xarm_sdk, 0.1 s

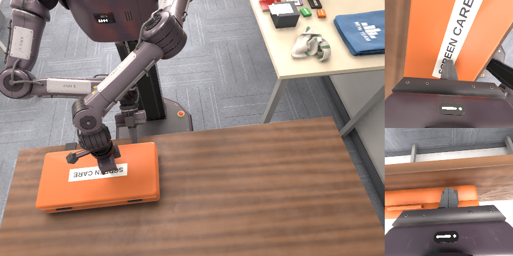R 415 -10 35, 70 1 -71, -2 100 0, 0. L 536 -80 99, 3 -8 -100, -97 -26 -1, 0. Base. Camera 906 173 939, -50 4 -86, 12 99 -2
right.set_servo_cartesian([414.9, -9.9, 34.8, -179.9, 44.4, -179.0])
right.set_gripper_position(0)
left.set_servo_cartesian([535.9, -80.2, 99.3, -179.5, -4.9, -75.1])
left.set_gripper_position(0)
base.move(0.0, 0.0, 0.0)

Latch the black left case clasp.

right.set_servo_cartesian([426.2, -11.4, 35.0, -179.8, 45.2, -179.4])
right.set_gripper_position(37)
left.set_servo_cartesian([534.9, -79.7, 87.5, -180.0, -4.9, -75.2])
base.move(-0.2, -0.1, 0.0)
